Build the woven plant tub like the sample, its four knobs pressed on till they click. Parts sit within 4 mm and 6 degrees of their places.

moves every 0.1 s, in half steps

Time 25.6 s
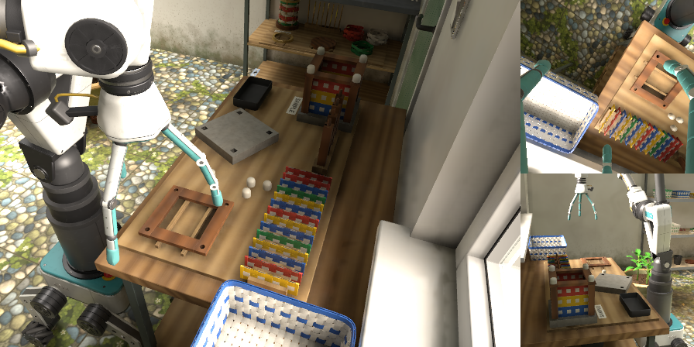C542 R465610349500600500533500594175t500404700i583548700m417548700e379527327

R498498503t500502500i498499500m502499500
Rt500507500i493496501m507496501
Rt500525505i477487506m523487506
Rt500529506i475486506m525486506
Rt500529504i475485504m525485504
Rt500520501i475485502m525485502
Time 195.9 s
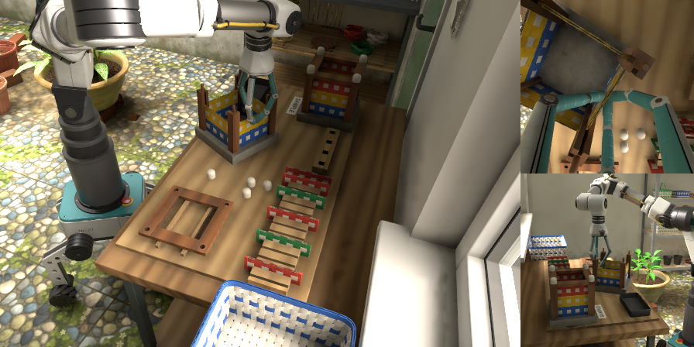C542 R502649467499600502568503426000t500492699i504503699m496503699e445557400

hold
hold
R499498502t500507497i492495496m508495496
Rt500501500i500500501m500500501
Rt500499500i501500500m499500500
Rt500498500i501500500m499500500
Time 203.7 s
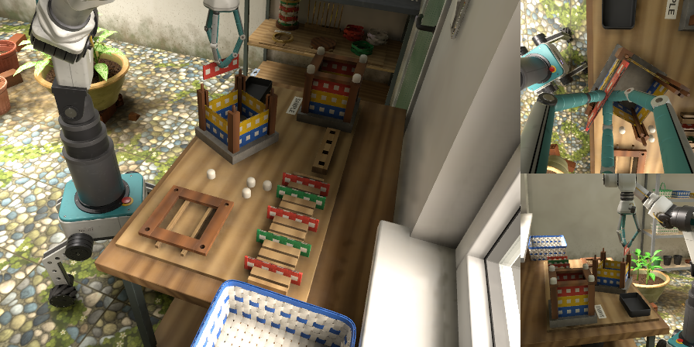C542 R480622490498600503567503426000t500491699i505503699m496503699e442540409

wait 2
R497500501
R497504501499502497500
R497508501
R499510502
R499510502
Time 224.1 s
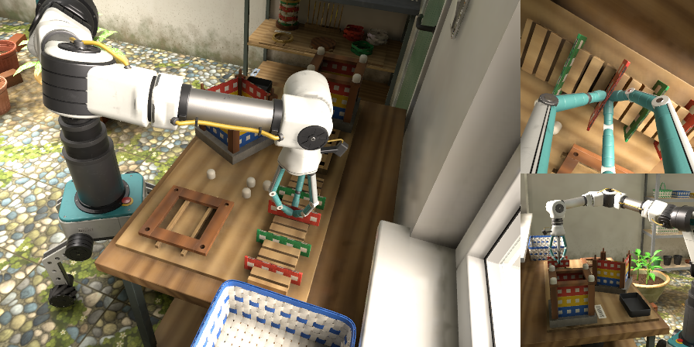C542 R525660398502600506467506406000t500492699i505504699m496504699e434577385

R464440553499510502500
R447432578499516502500
R432422599499520502500e465502484
R421414616499522502500
R416408625499524502500
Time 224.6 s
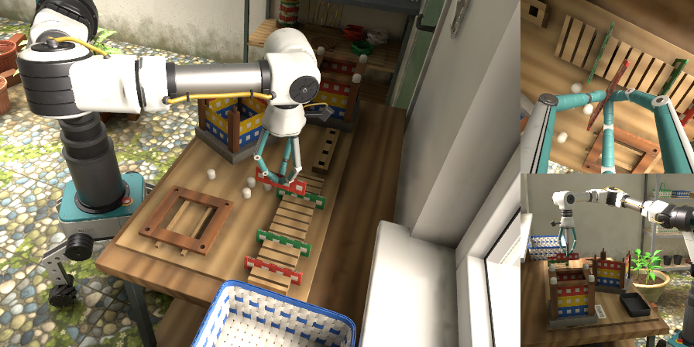C542 R516647412502600505458506410000t500492699i505504699m496504699e428576382

R414406628499526502500
R411406629499526502500
R411406629499526502500
R410410630499526502500e501452514
R408414634501528503500e506442522
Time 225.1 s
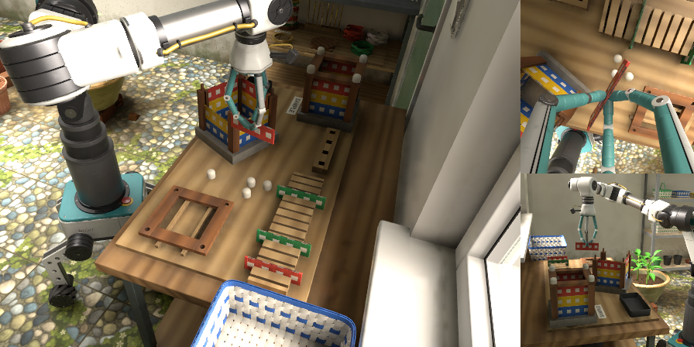C542 R499629437503600503442504418000t500492699i505504699m496504699e425569383

R408430634501528503500e508440526
R409454632501528503500e510438529
R417476623501526503500e514444532
R429490607501522503500
R447500578501516503500
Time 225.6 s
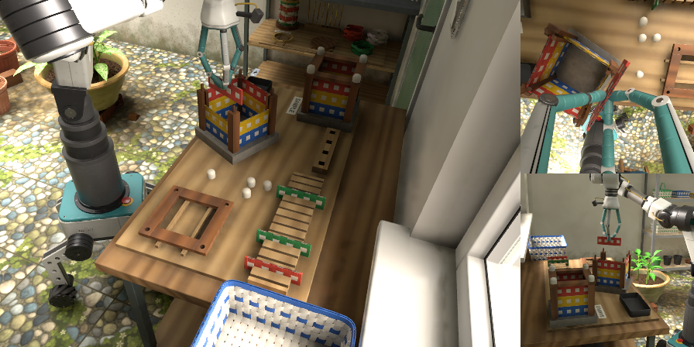C542 R484620460503600502430503429000t500492699i505504699m496504699e427555390

R468510546
R485514521
R493510508
R496504502t500514495m515489492
hold
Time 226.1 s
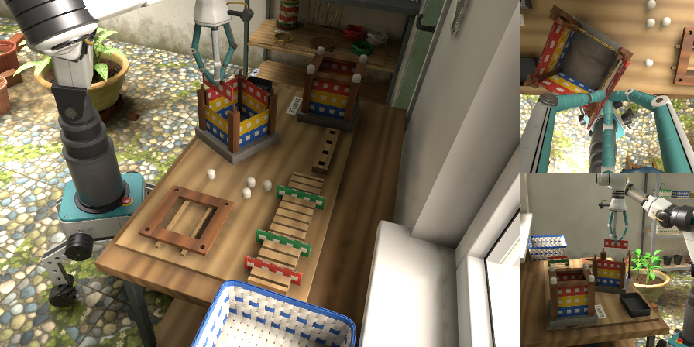C542 R478622467502600502426503433000t500492699i505504699m497504699e429553391

hold
hold
R496500502501500498500
R495502504502502497500
R495506504502504497500
R496508502
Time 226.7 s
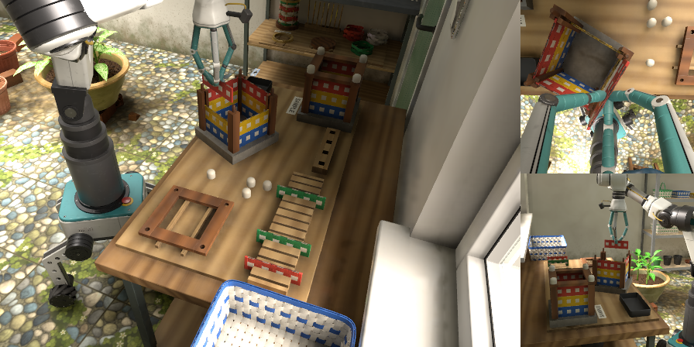C542 R478622468503600503425504434000t500492699i505504699m497504699e428554391

R496512502
R496512502
R496514502
R499514502
R499514502
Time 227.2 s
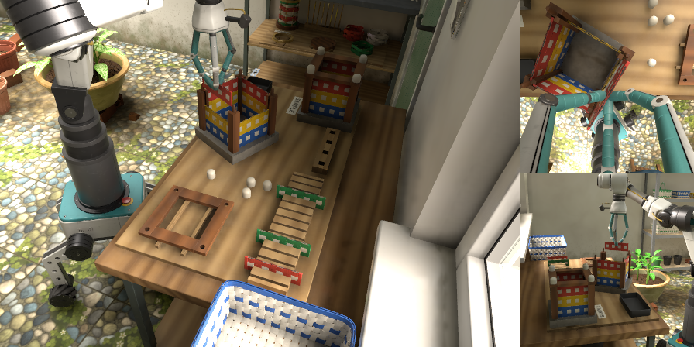C542 R478625468503600503425505434000t500492699i505504699m497504699e428555390

R499514502
R496512502
R496512502
R496512502
R499512502
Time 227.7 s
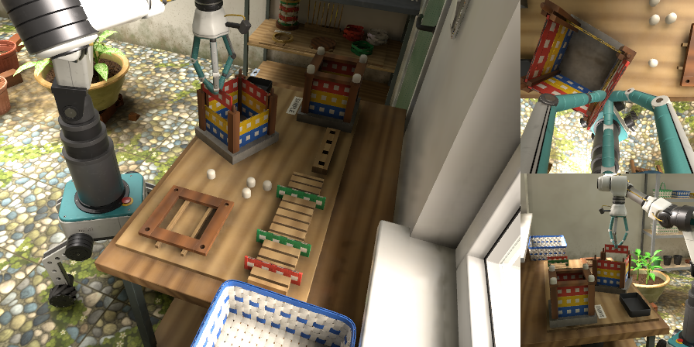C542 R478628468503600503425505434000t500492699i505504699m497504699e429556390

R499510502
R499506502
hold
hold
hold
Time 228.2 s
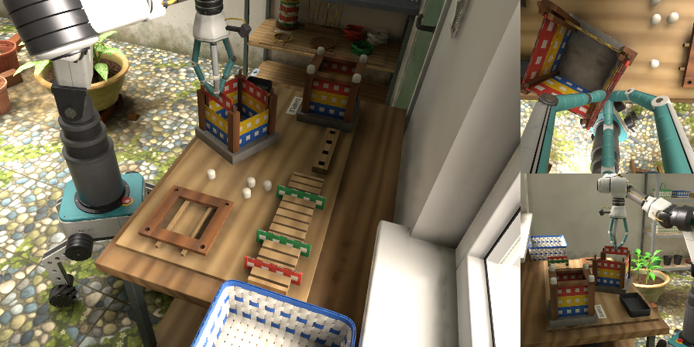C542 R478630468503600503425505434000t500492699i505504699m497504699e429556390

R496520502
R496542502
R496552502
R499546502
R499526502
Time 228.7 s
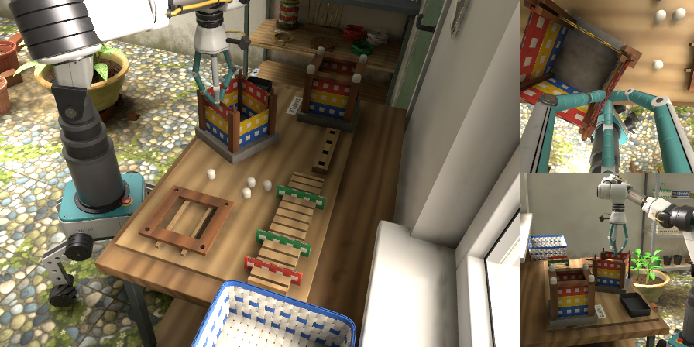C542 R478638468503600503425504434000t500492699i505504699m497504699e430558390

hold
hold
hold
hold
Rt500511497i489493495m511492495
Rt500504499i496497499m504497499
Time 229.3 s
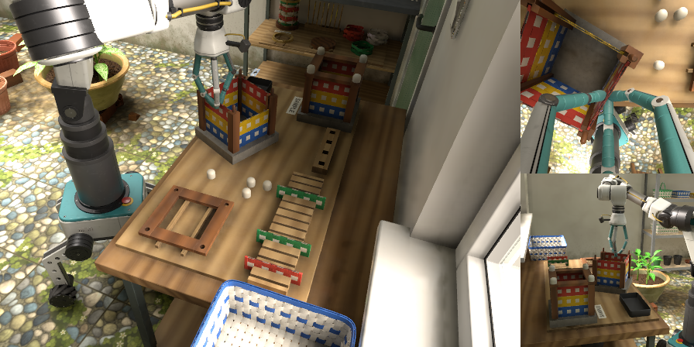C542 R478638468503600503425505434000t500492699i505504699m497504699e430558389

Rt500499500i501500500m499500500
Ri501501500m499501500
Rt500498499i502501499m498501499
Rt500498500i502501500
Rt500497500i502501500m498501500
Rm498501500
Rt500499500i502501500m496501500
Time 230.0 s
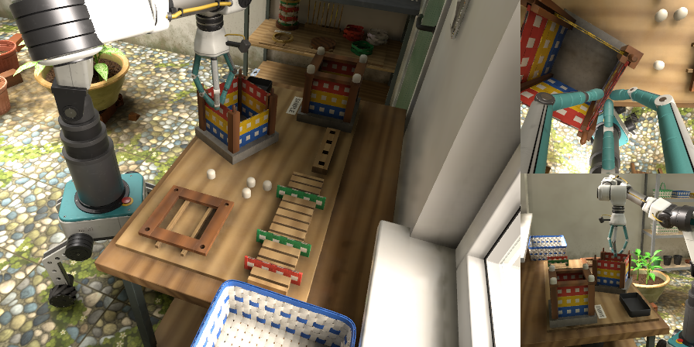C542 R478639468503600503425505434009t500487699i508506699m493506699e430558389

R496484502i502500500m496501500
R497470501i502500500
R500450496m498500501e491504495
R504438486500498500500
R512438456498492499500
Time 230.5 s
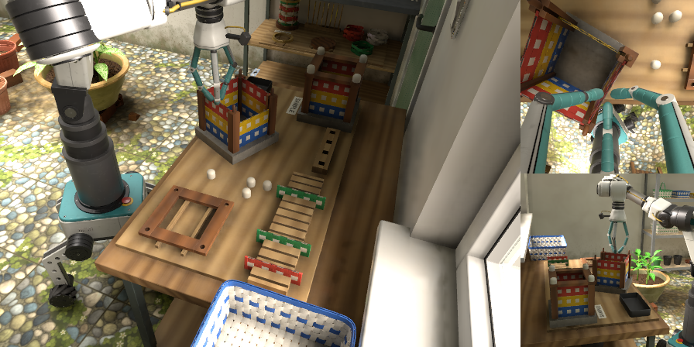C542 R478634467503600503425505434013t500487699i511506699m489507699e429558389

R524448421497488501500
R535470383497482501500
R546494357497480501500
R548520345497478501500
R549538340497478501500
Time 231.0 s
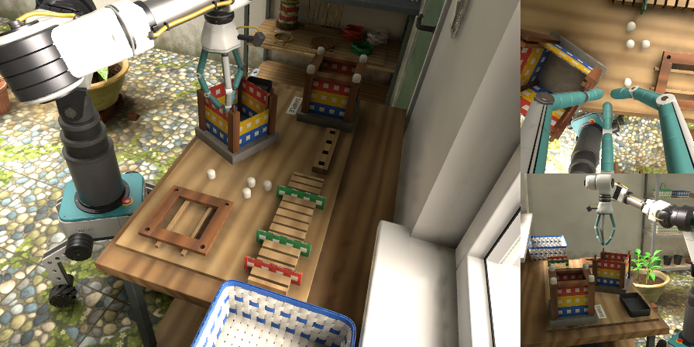C542 R486628445503600503433504426013t500487699i511507699m489507700e422571381

R549548340497478501500
R549552340495478501500
R549554340495476501500
R549554340495476501500
R550554339496476500500
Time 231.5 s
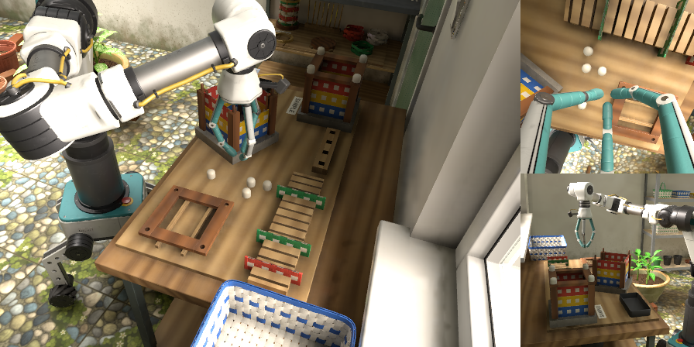C542 R495637417501600503444503417013t500487699i511507699m489507700e418591376

R550554339496478500500
R550554339496478500500
R550554339494478499500
R548550345494478499500e520454505
R545546355494478499500e530440513
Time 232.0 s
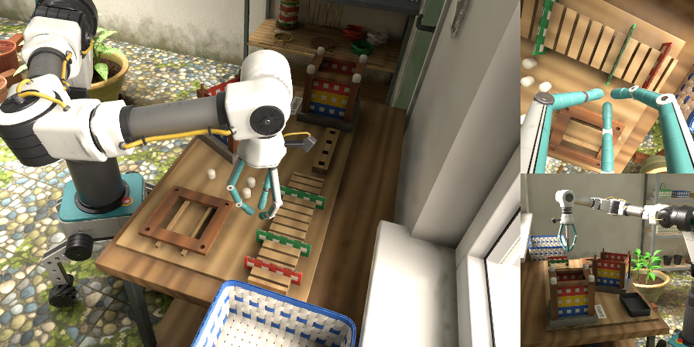C542 R507649382500600502458502409013t500487699i511506699m489507700e418592376

R540538375496482500500e543440518
R534530397497484498500e542450520
R521526433497490498500
R509522466
R502514489
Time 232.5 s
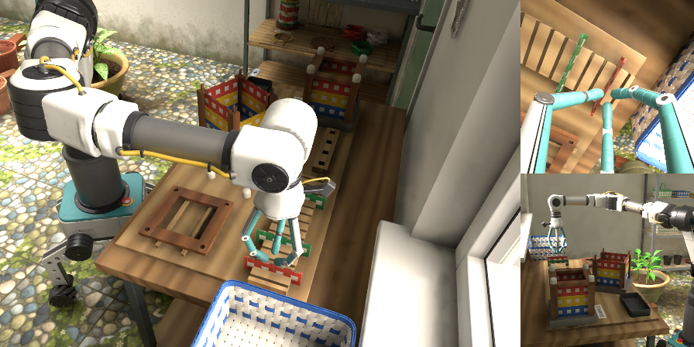C542 R513657363500600501467501405013t500487699i511506699m489507700e424583379

hold
hold
hold
hold
R493508503507500497500
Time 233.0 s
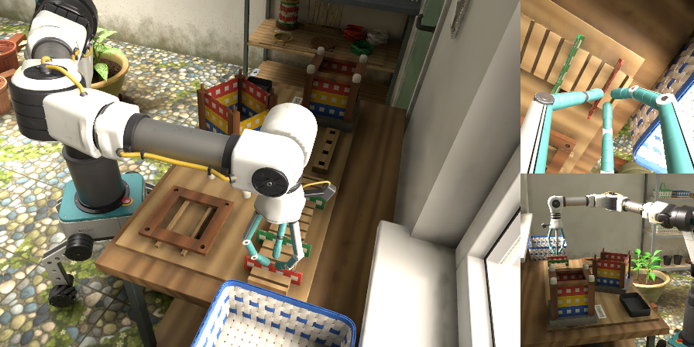C542 R514658362500600500468500405013t500487699i511506699m489507700e424584379

R495518501512500496500
R495528501512500496500
R495528501
R496528502
R495526504
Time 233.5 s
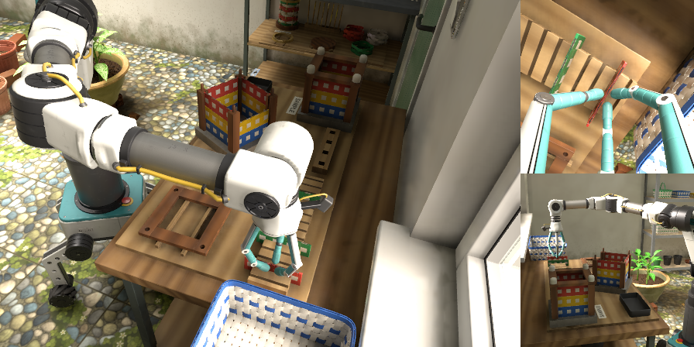C542 R514663363502600506468506406013t500487699i511506699m489507700e424586379

hold
R493508503
hold
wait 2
Rt500502501i499499501m503498500
Rt500504501i497498501m505497500
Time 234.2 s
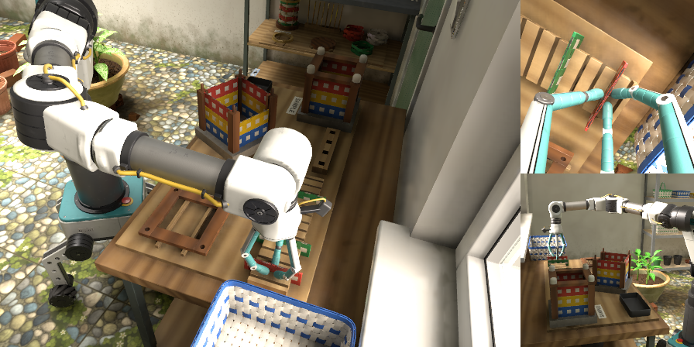C542 R514666363502600506468506406012t500487699i511506699m489506700e424587378

Rt500505500i496498500
Rt500506500i495497500m505497500
Rt500501500i495497500m505497500
Rt500503499i498498499m502498499
Rt500508496i493495496m507494496
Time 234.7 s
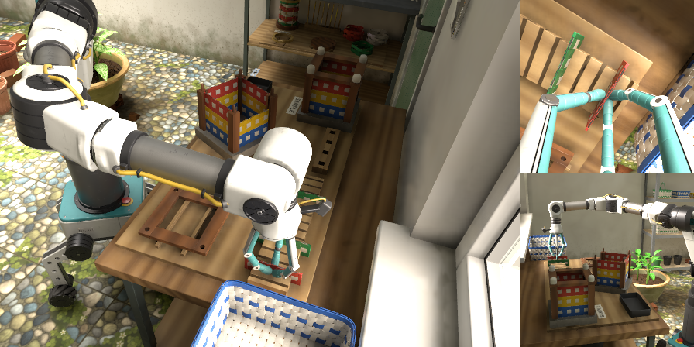C542 R514665363502600506468506406004t500490701i506504700m494504701e424587378

Rt500514494i488492493m513491493
R496494502t500516494i484490492m517489492
R496484502
R496472502t500514495i485490493m516489492
R493458503
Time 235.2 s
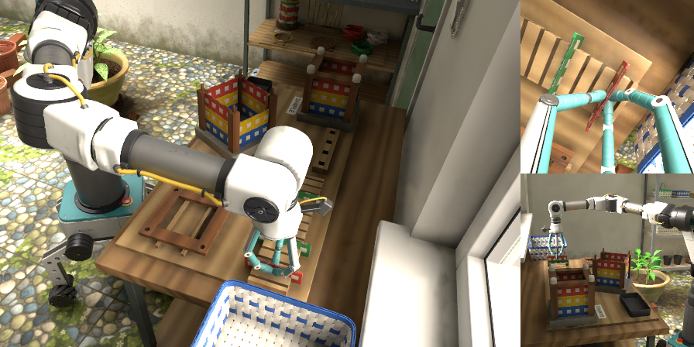C542 R514664363502600506468506406000t500492699i505504699m496504699e424587379

R493448508
R492446525500494500500
R490448552500486500500
R486448590498474499500
R484446621498464499500
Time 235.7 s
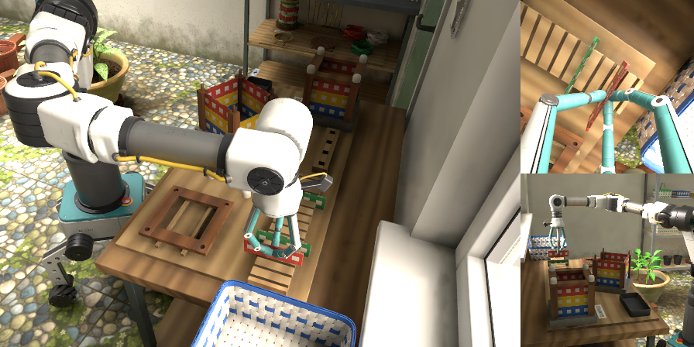C542 R513655369502600506473506404000t500492699i505504699m496504699e422586378

R482440648498456499500
R481436661497452501500
R478434669497450501500e514468508
R477432671499450502500
R478434673500450500500
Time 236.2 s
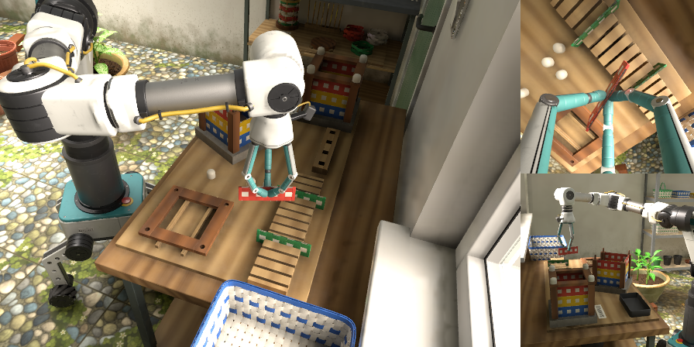C542 R510643399501600504505504400000t500492699i505504699m496504699e422582378

R479434672500450500500
R478434673500450500500
R479432672500450500500
R479432672502450501500e549416550
R480434670502450501500e552418557
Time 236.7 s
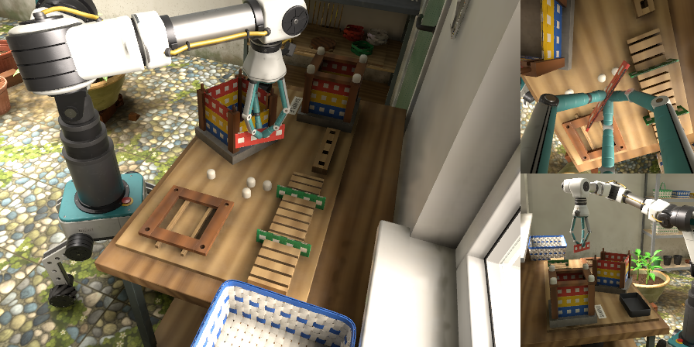C542 R506631432500600502538502408000t500492699i505504699m496504699e429565386

R480438665502452501500e554424562
R481442656502454501500e553430564
R483454637502460501500e547442561
R485470610502468501500e540460550
R489492573500480500500
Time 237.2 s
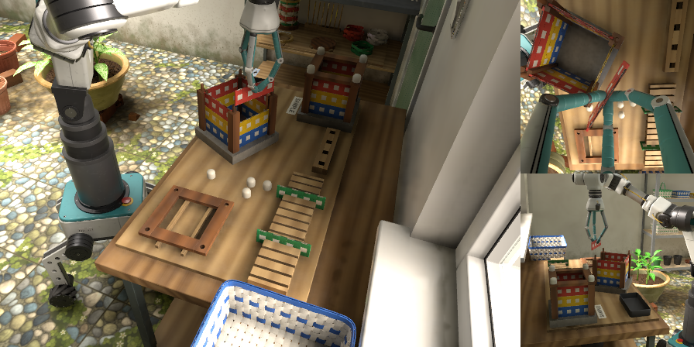C542 R503620462498600502564503423000t500492699i505504699m496504699e439550399

R494506538
hold
R498506503503498499500
hold
R497500501i486489493m515488492
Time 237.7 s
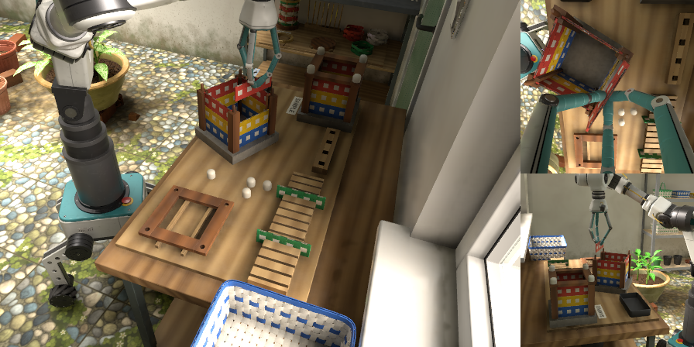C542 R502622466498600502567503426000t500492699i505504699m496504699e441550401

hold
hold
R496498502498500499500
R498500503498500496500
R498504503
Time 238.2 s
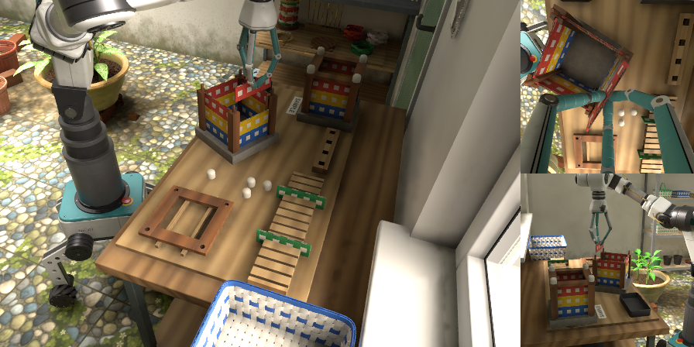C542 R502622466499600502567502426000t500492699i505504699m496504699e441550401

R498508503
R498510503498500499500
R498512503
R498512503
R497512501
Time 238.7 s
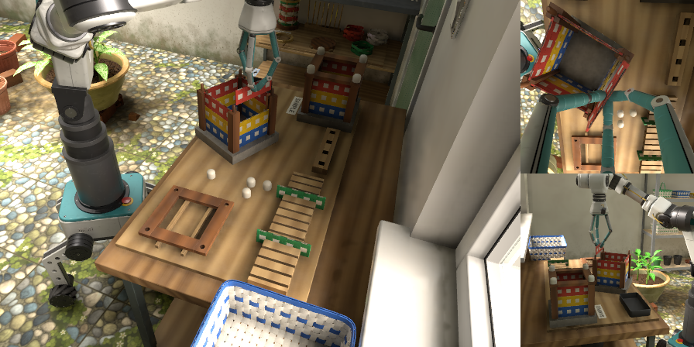C542 R502625467499600501568501426000t500492699i505504699m496504699e441550401

R497512501
R497510501
R496510502
R498510503
R498512503
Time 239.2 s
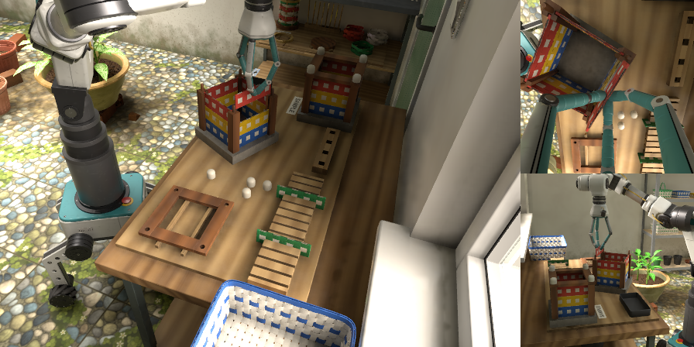C542 R502627467499600501568501426000t500492699i505504699m496504699e441551400

R499512502
R497510501
R497510501
R497508501
hold
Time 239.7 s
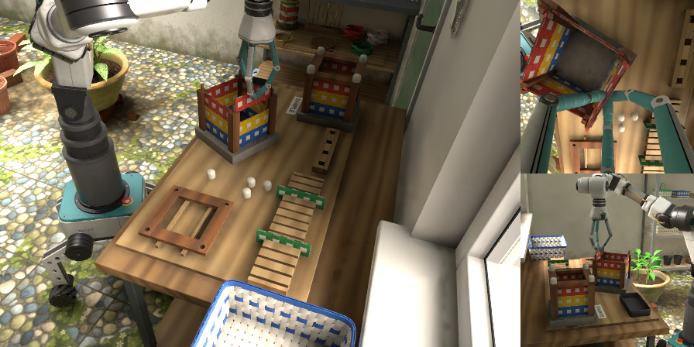C542 R502630467499600501567501426000t500492699i505504699m496504699e442551400

hold
hold
hold
R496520502
R496542502
R496552502
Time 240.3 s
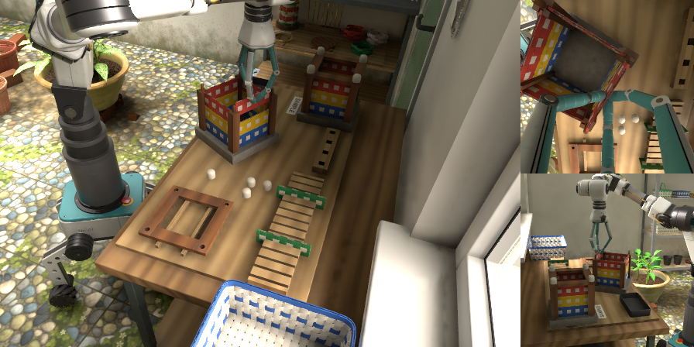C542 R502634467499600501567501426000t500492699i505504699m496504699e442552400

R499546502
R499526502
hold
hold
hold
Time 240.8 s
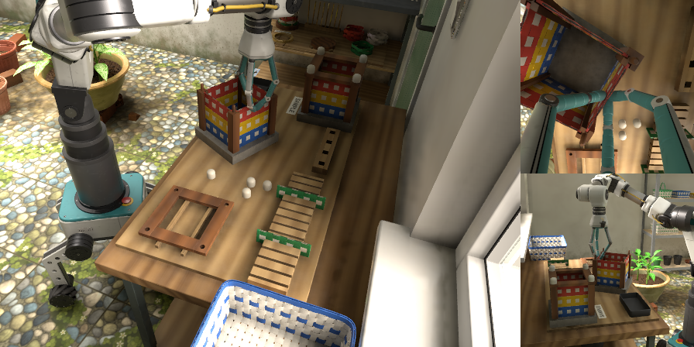C542 R502639466499600501567501426000t500492699i505504699m496504699e443554400

hold
Rt500507498i493494497m507494497
Rt500499500i500500501m500500501
Ri501500500m499500500
Rt500499500i501501500m499501500
Rt500499499i502501499m498501499
Rt500498499i503501499m498501499
Rt500491500i508504500m490504500
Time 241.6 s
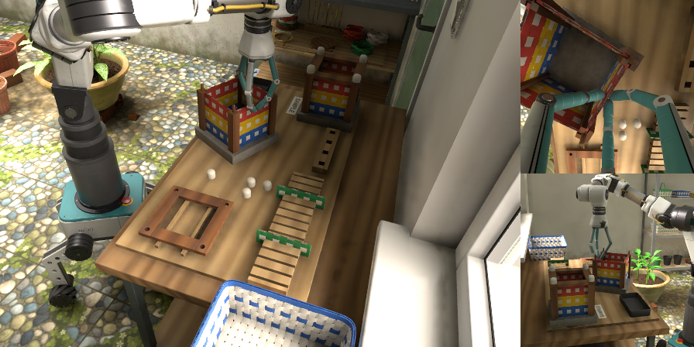C542 R502639467499600501567501426007t500489699i507506699m493506699e443554400

Rt500487500i512506500m487506500
Rt500484501i515508501m484508501
Rt500487500i514507500m486508500
Rm491505500
Ri505502500
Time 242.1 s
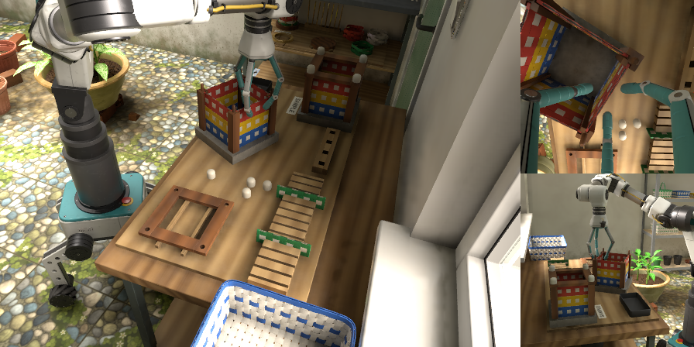C542 R502639467499600501567501426049t500469699i526515699m473516699e443554400

hold
hold
R496492502
R496484502
R497466501500502500500
R496448495500506500500
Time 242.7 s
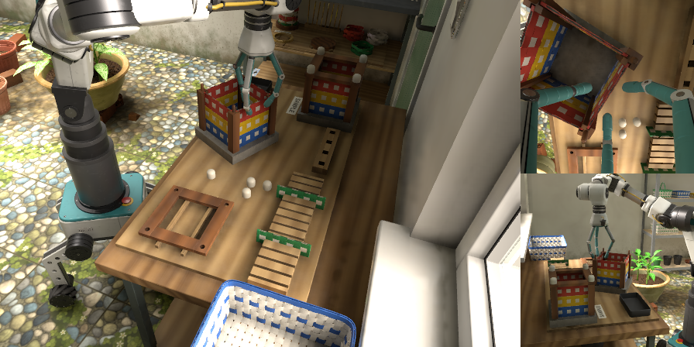C542 R502636467499600501567502426052t500468699i528516699m472516699e443553400

R492438479498524499500
R484442453498550499500e460506469
R474458426499578502500e447524452
R468474406499598502500
R465494395499608502500
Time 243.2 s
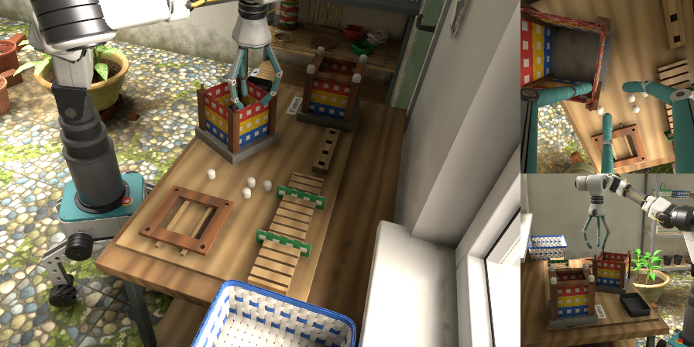C542 R499627455500600501531501405052t500468699i528516699m472516699e435555394

R464512392499612502500
R464530392499614502500
R464548392499616502500
R464558392497616501500e444630441
R464562392497616501500e448666446
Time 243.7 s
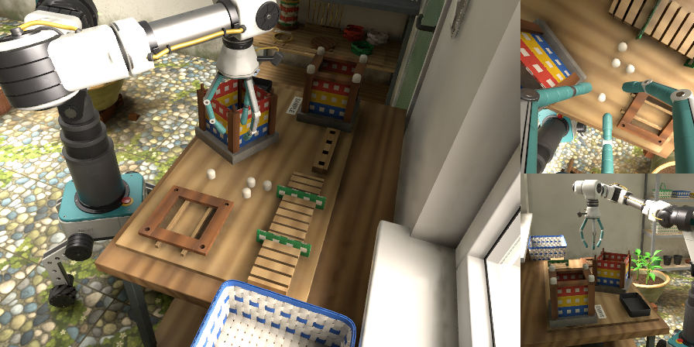C542 R492635432500600501455501411052t500468699i528516699m472516699e422571381

R464564392497616501500e465708461
R465566395499616502500e467722480
R465566395499616502500e461696495
R462566391498616503500e446640500
R459562389496616502500e428596499
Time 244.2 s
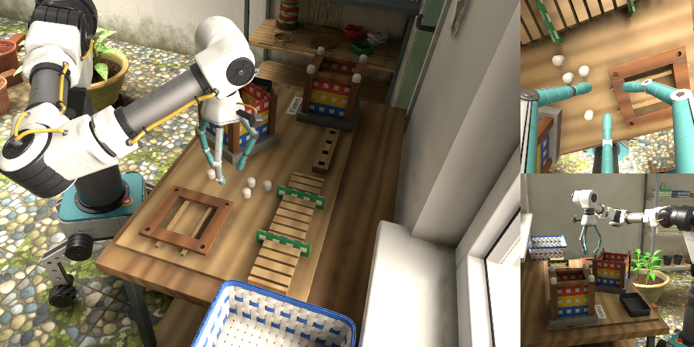C542 R486648412500600502405501469052t500468699i528516699m472516699e414610376

R461560390496614502500e428564499
R463554401496602502500e429540497
R470544417497584501500e439518496
R479534441497560501500e452500495
R487526467e468492495
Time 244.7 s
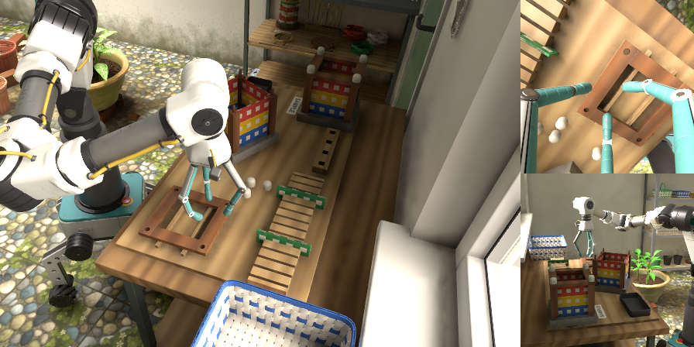C542 R481658394500600501404500529052t500468699i528516699m472516699e400619375

R494520487498516499500e483490497
Re489496498
hold
R496498502500500500500
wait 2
R499498502
R499500502
